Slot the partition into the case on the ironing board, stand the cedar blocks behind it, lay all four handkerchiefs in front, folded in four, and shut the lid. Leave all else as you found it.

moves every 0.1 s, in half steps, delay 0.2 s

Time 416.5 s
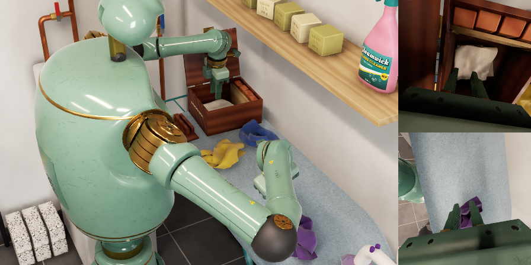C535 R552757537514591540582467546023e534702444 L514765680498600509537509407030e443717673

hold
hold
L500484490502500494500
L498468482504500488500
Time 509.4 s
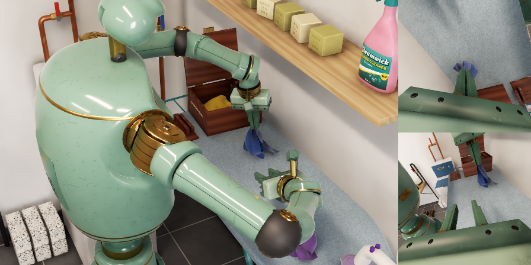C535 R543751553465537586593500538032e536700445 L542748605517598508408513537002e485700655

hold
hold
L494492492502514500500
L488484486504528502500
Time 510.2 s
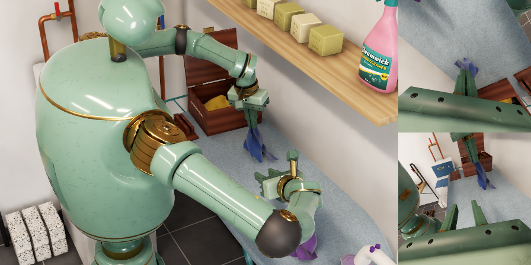C535 R543751553465537586593500538032e536700445 L539745602518598508417511555002e486699655

L488480486502534504500
L488478486502534504500
L486480486502534506500
L488480486502534506500
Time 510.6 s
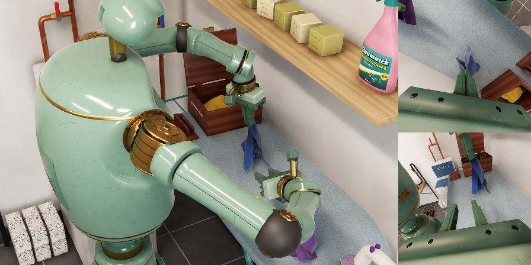C535 R543751553465537586593500538032e536700445 L537741599515599506433506574002e487697654

L488480488502534504500
L488480488504532504500
L488480488504532504500
L488480488502532506500
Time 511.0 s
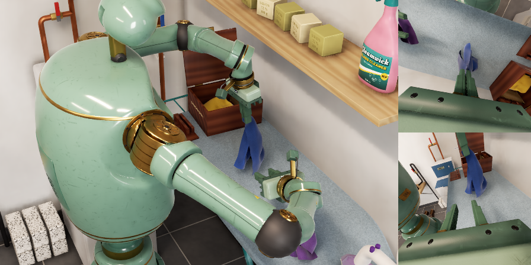C535 R543751553465537586593500538032e536700445 L534737596513599504454503588002e488695654

L488480488502532506500
L488482488502532504500
L488482488502530504500e506500492
L488482488502530504500
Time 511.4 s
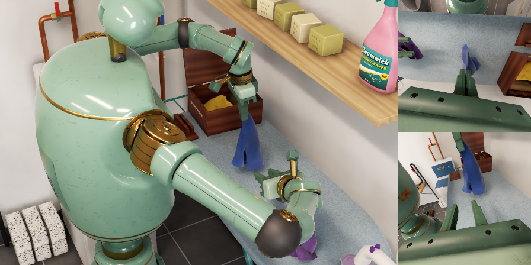C535 R543751553465537586593500538032e536700445 L532732594510599503476500597002e489692652

L490482488502530504500
L490482490502530504500
L492482492502528504500
L494482494502528504500
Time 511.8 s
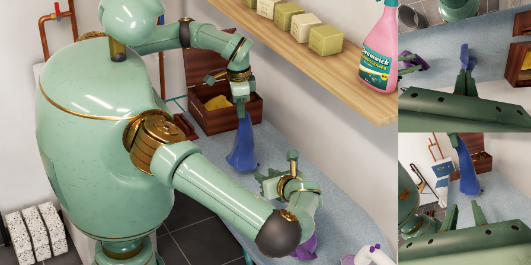C535 R543751553465537586593500538032e536700445 L529729591508600503498498600002e490691651

L496480494500528502500
L496482496500528502500
L496482496500528502500
L498482496500528502500
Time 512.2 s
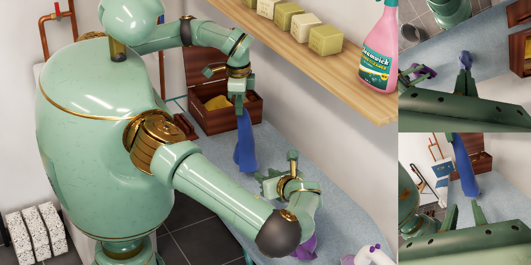C535 R543751553465537586593500538032e536700445 L528725589506600502519497598002e491689650

L498482496500526502500
L498482496500526502500
L496482496500526502500
L496482496500526500500e502484498
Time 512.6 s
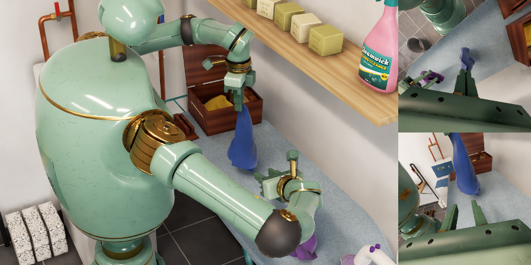C535 R543751553465537586593500538032e536700445 L528721589504600501539498592002e492688649

L496484496500524500500e502480498
L496484496500524502500e502480498
L498484498500526502500e500478500
L498484498500526502500
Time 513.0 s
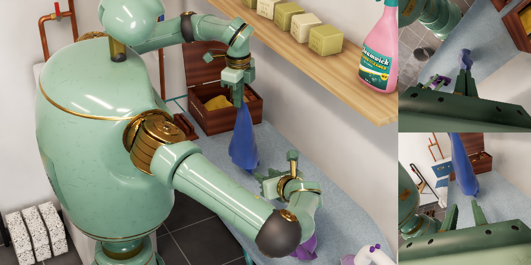C535 R543751553465537586593500538032e536700445 L527718588503600500555498583002e492685648

L496484496500524502500
L496484496500524502500e502484496
L498484496500524502500e500478498
L496484496500522502500
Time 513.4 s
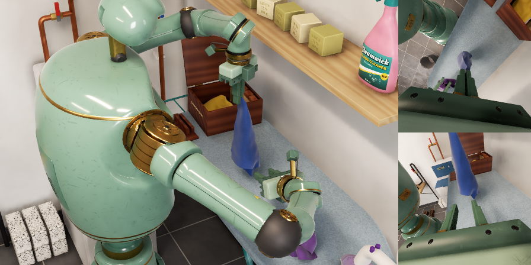C535 R543751553465537586593500538032e536700445 L527714587502600500570499571002e493681648

L496484496500522500500
L498484498500522500500e500486498
L498490498500514502500
hold
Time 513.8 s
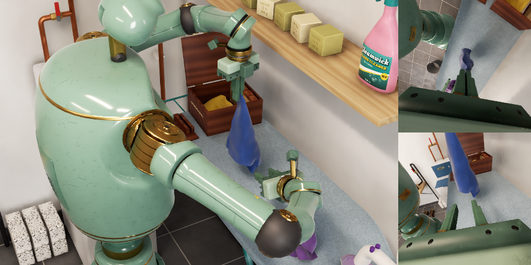C535 R543751553465537586593500538032e536700445 L526711586501600500581500559002e493678647

hold
hold
hold
hold
